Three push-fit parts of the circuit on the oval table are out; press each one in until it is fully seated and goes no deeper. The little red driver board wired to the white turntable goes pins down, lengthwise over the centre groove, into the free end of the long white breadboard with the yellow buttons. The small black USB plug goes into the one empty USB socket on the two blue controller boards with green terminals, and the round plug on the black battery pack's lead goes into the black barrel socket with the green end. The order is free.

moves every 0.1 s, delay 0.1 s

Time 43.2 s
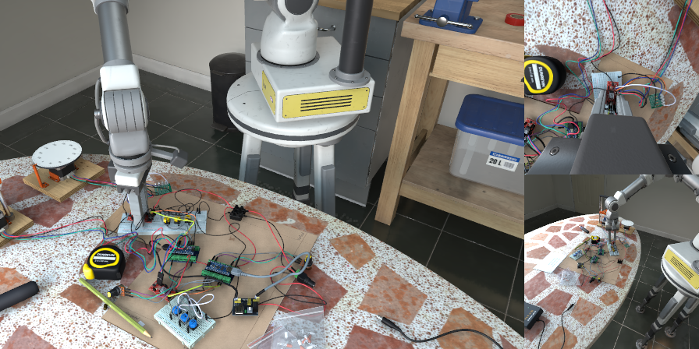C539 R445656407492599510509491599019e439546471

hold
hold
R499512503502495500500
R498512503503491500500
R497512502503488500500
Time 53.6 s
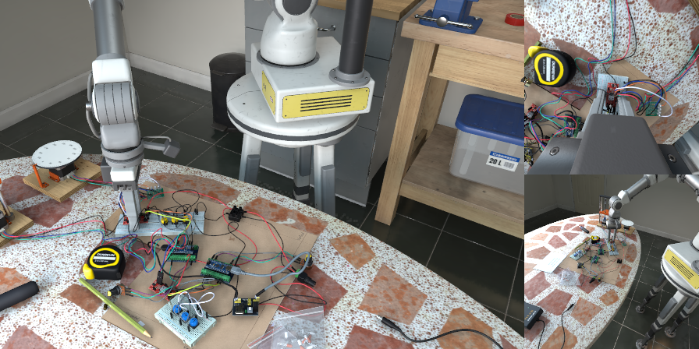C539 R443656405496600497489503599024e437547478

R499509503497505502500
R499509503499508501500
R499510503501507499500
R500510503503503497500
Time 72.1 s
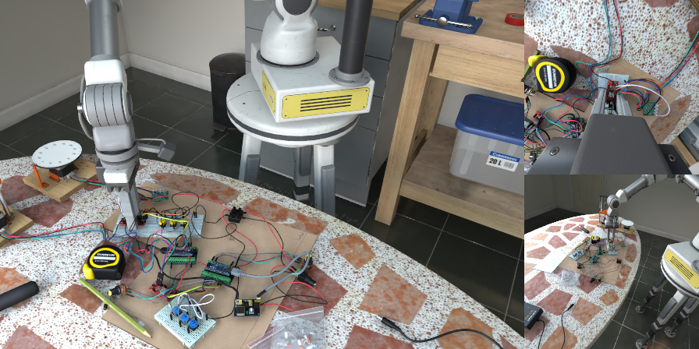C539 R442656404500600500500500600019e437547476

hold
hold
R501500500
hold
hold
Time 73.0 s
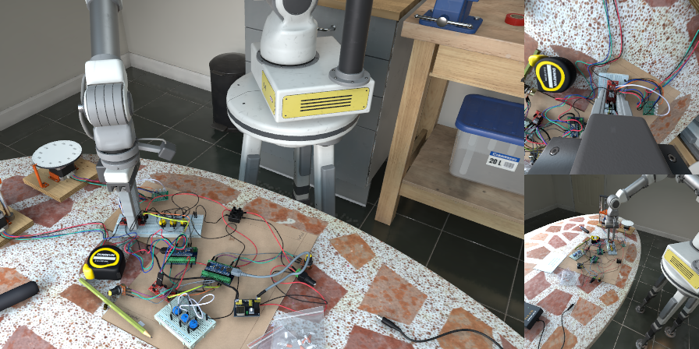C539 R443656404500600500500500600019e437547476

hold
R500500500504503501500
R500500500508505502500
R500500500510506502500
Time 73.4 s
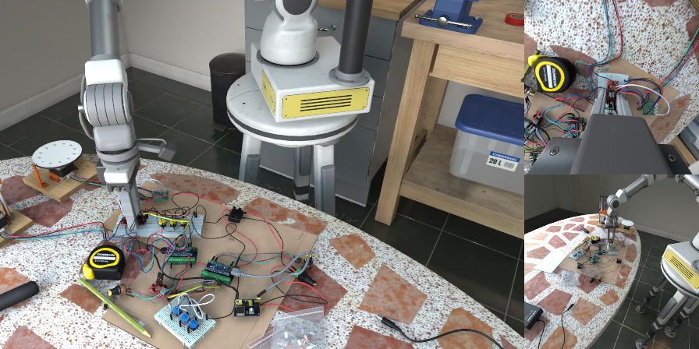C539 R443656404500600502501498600019e437547475

R500500500510505501500
R500500500509504501500
R500501500507503501500
R500502500504502501500
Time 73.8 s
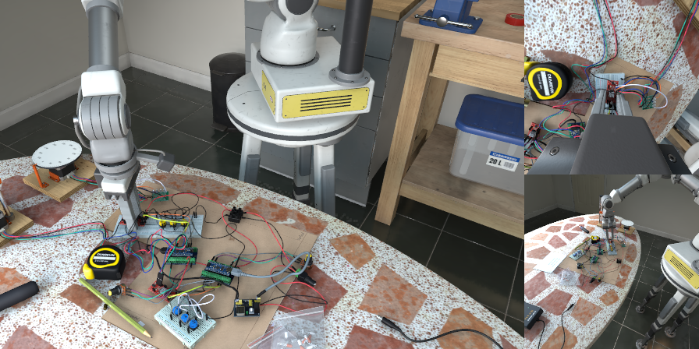C539 R443656404499599516509485598019e440548467

R500504500
R500506500
R500507500
R499507500500497500500
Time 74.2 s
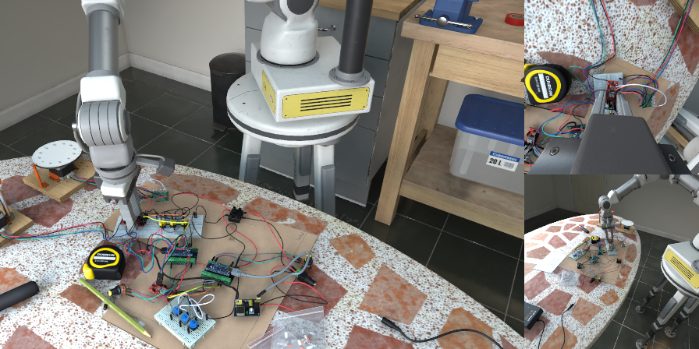C539 R443656404498598519511481598019e441549465

R499507500501495500500
R498507500501493500500
R499507499501493500500e498507500
R499507500e498506500
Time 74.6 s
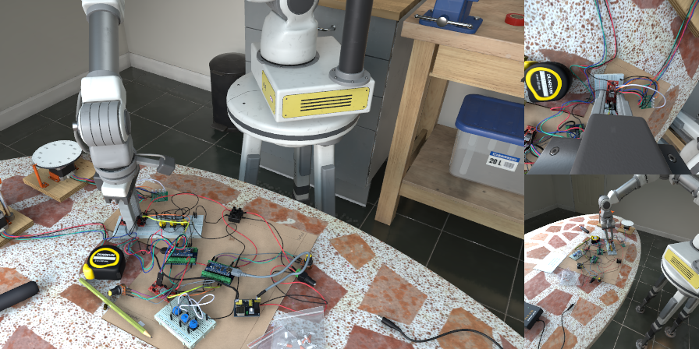C539 R442656404497598519505481598019e441549465

hold
hold
hold
hold
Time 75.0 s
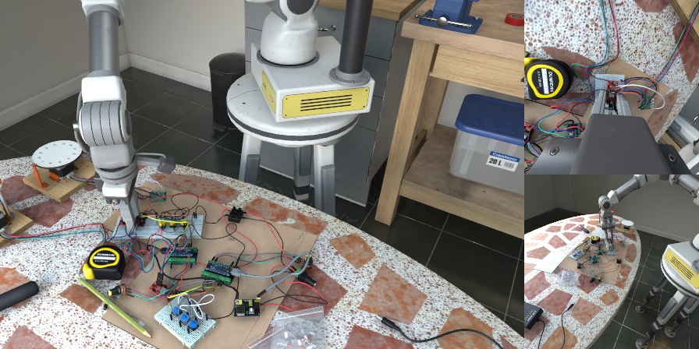C539 R442656404497598519502481598019e441550465

hold
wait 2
R500508501501499498500
R500508501502499496500
R500508501502500496500
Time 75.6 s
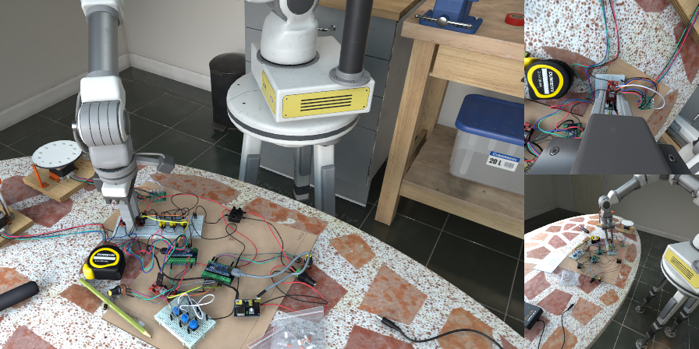C539 R442656404498598519501481598019e441550465

R500508501502500496500
R500508501501500496500
R500508501501500496500
R500508500501504497500
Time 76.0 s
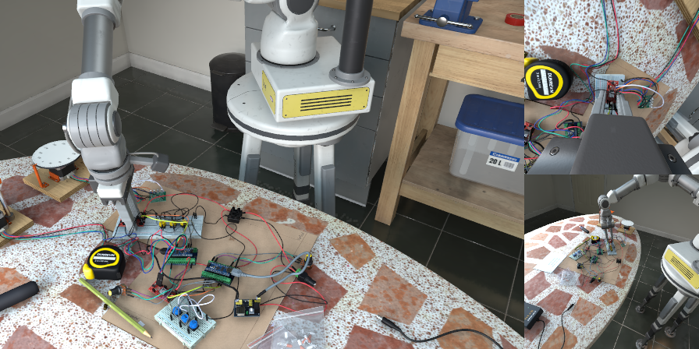C539 R442656404503598520500480598019e440552465

R501508500501509498500
R501508499500512499500
R502508501501513500500
R502508501501513500500
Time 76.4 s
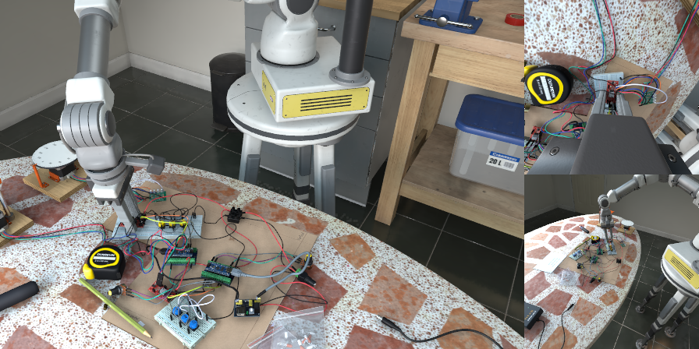C539 R443656403507598519512480597019e440552466

R502508501501512500500e498507500
R501508501501508500500
R501508501502503501500
R500508502502501502500
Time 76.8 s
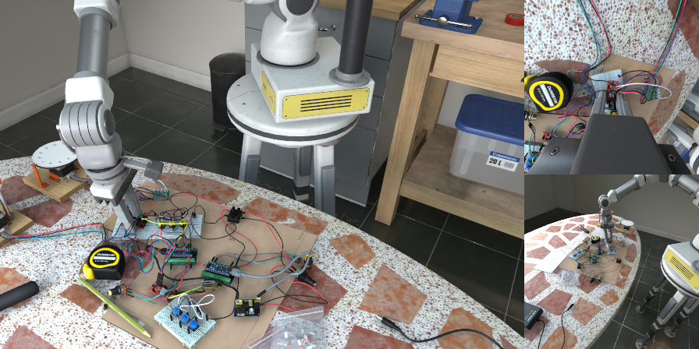C539 R443656403508598518525481595019e440552466

R500508502502501503500
R500508502502500503500
R500508502502500503500
R500508502502500503500
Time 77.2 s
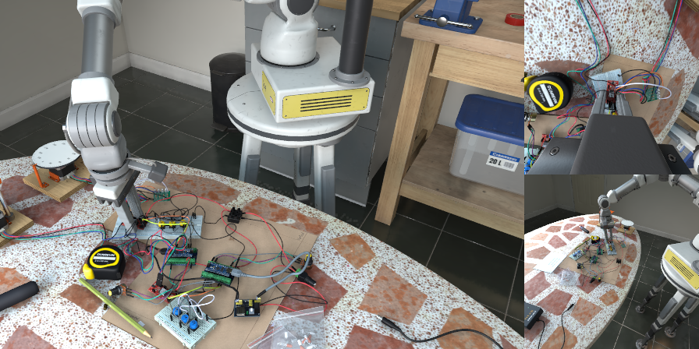C539 R443656403503598519526481595019e441551465

R500508502502500503500
hold
hold
hold
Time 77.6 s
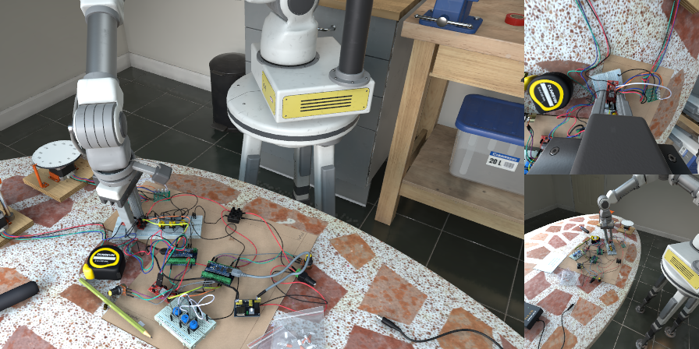C539 R443656403501598519527481595019e442550464

R499508502502496500500
R499508501502492500500
R498508501502489500500
R498508501501488499500
R498508501501488499500
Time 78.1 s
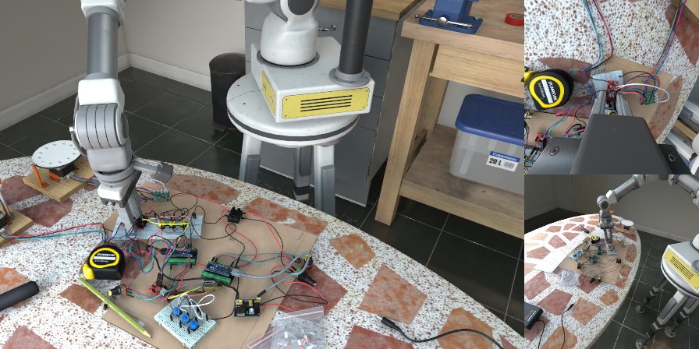C539 R443656403498598520516480597019e442550463

R498508501501489500500
R498508501501489500500
R498508501501489500500
R499508501501492499500e497508500
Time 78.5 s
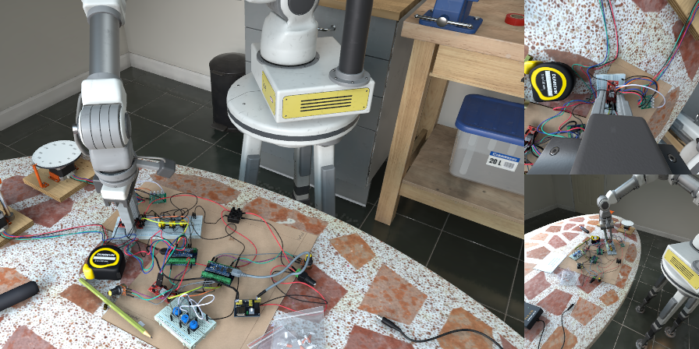C539 R442656402495598519501481598019e442549463

hold
hold
hold
R500508501501498500500
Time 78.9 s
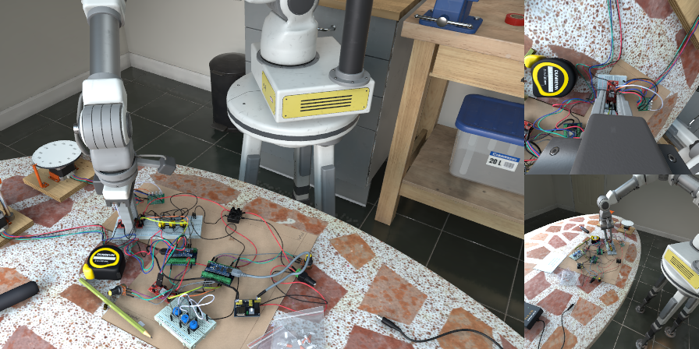C539 R442656402495598519496480598019e442550463

R500508501501496499500
R500509501501496497500
R500509501501498495500
R500508501500500494500
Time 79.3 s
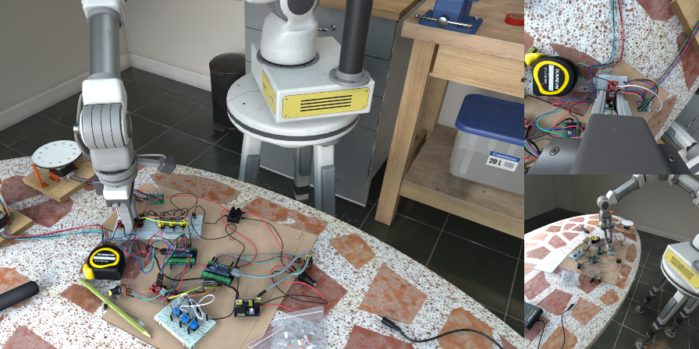C539 R441656402496598519493481598019e441551464

R500508501500500493500
R501508501501504495500
R502508501502508498500
hold
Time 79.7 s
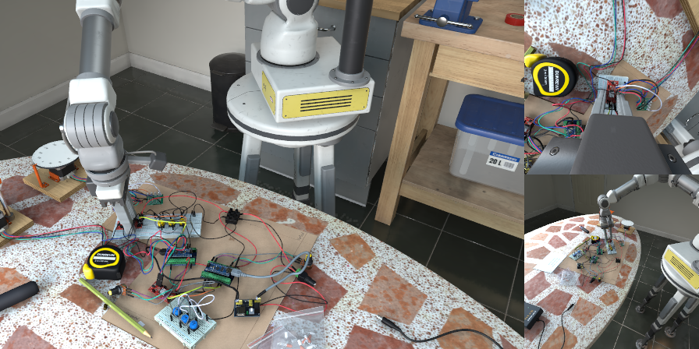C539 R442656402504598519495481598019e440553465

R501508502501502500500
hold
hold
R501508502501500499500
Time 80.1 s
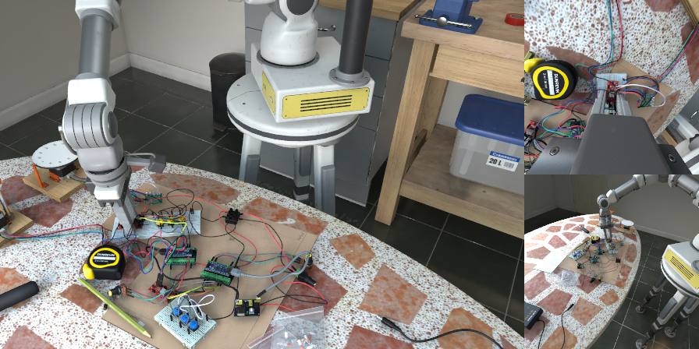C539 R442656402504598518499482598019e440553465

hold
R501508502501500500500
R501508502502500502500
R501508502502500502500
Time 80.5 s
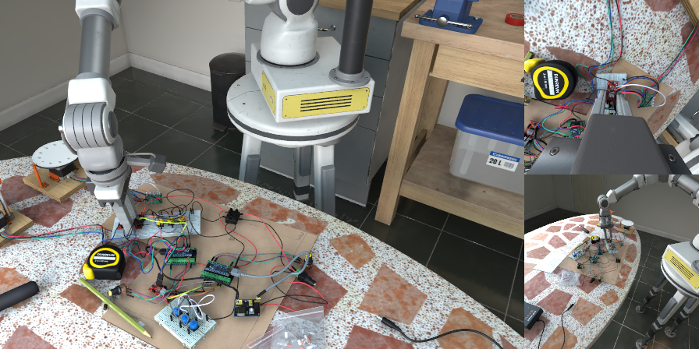C539 R442656402503598518499482598019e440552465

R501508502502500502500
R500508502501500503500
R500508502501499503500
R500508502502499503500
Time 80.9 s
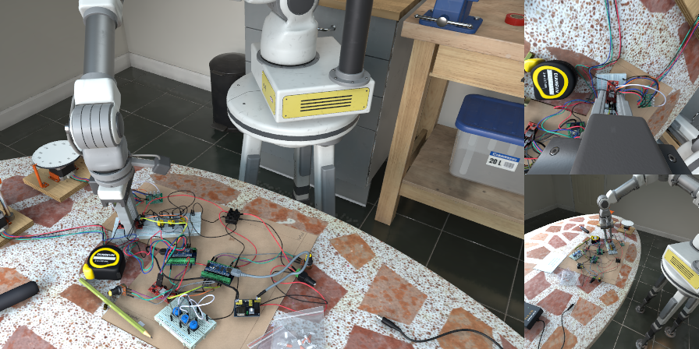C539 R442656402499598518500482598019e441551464

R500508502502500503500
R500508502502500503500
hold
hold
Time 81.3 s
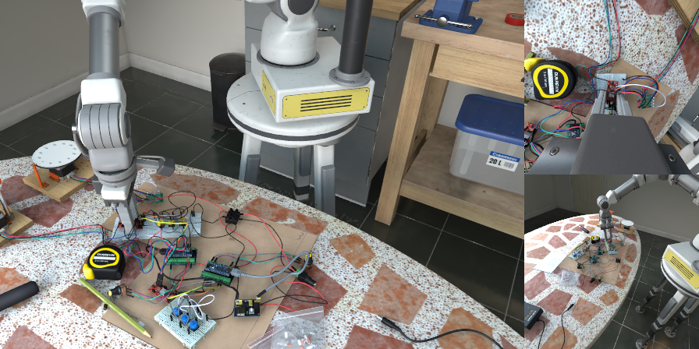C539 R442656402495598519501481598019e442550463

hold
R500508501501497500500
R499508501501494499500
R499509501499495499500e496506504
R500509501497497499500e494505508
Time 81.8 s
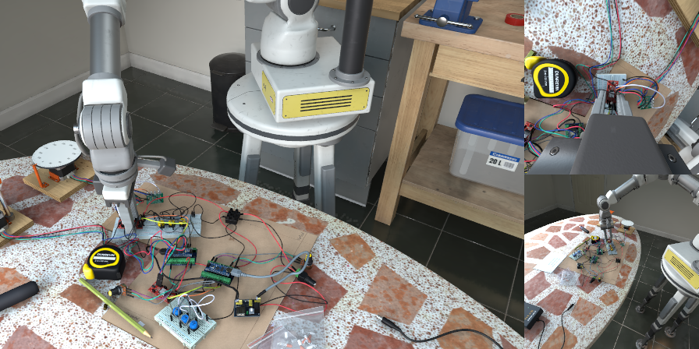C539 R442656402495598519497481598019e442549463

R500509501495499499500
R500508501495500498500
R500508501495500498500
R500507501495499498500
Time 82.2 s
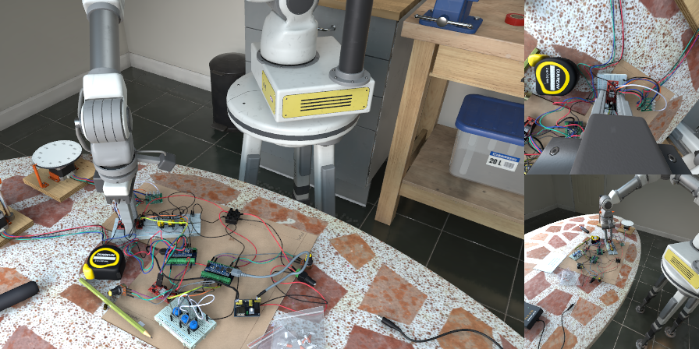C539 R442656402497599511495489599019e440549468

R500507501495499498500
R500507501495500498500
R500507501496500499500
R500507501497500499500
